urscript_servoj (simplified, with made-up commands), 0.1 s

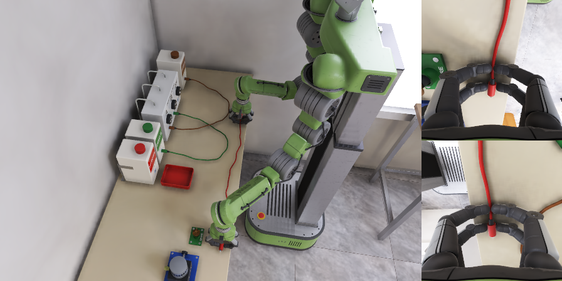R joints -20 -24 22 111 53 -142 74, 332 -114 -1, 1 -3 -100, 100 0 1, 1, tips 18 -10 132, 18 7 132, -18 14 130, -18 -15 130. L joints 52 -10 46 65 135 125 84, 332 522 -1, 0 2 -100, -100 0 0, 1, tips 18 10 132, 18 -8 132, -18 -14 131, -18 16 130. Torso joints 718. Base. Camera 292 981 1242, 11 -60 -79, -99 -17 -1
right: servoj([-0.3446, -0.4130, 0.3921, 1.9347, 0.9326, -2.4700, 1.2990])
right: rq_move(253)
right: set_thumb([0.018, -0.010, 0.132])
right: set_index([0.018, 0.007, 0.132])
right: set_middle([-0.018, 0.014, 0.130])
right: set_ring([-0.018, -0.015, 0.130])
left: servoj([0.9020, -0.1755, 0.8097, 1.1381, 2.3621, 2.1839, 1.4739])
left: rq_move(252)
left: set_thumb([0.018, 0.010, 0.132])
left: set_index([0.018, -0.008, 0.132])
left: set_middle([-0.018, -0.014, 0.131])
left: set_ring([-0.018, 0.016, 0.130])
set_torso([0.718])
set_base([0.000, 0.000, 0.0000])

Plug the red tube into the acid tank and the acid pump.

right: servoj([-0.3456, -0.4121, 0.3896, 1.9330, 0.9293, -2.4678, 1.2979])
right: rq_move(255)
right: set_thumb([0.018, 0.006, 0.119])
right: set_index([0.018, -0.018, 0.111])
right: set_middle([-0.018, -0.011, 0.113])
right: set_ring([-0.018, 0.010, 0.113])
left: servoj([0.9014, -0.1760, 0.8072, 1.1388, 2.3631, 2.1800, 1.4767])
left: rq_move(255)
left: set_thumb([0.019, -0.011, 0.114])
left: set_index([0.018, 0.023, 0.103])
left: set_middle([-0.018, 0.017, 0.106])
left: set_ring([-0.018, -0.015, 0.106])
set_base([0.000, 0.000, 0.0002])
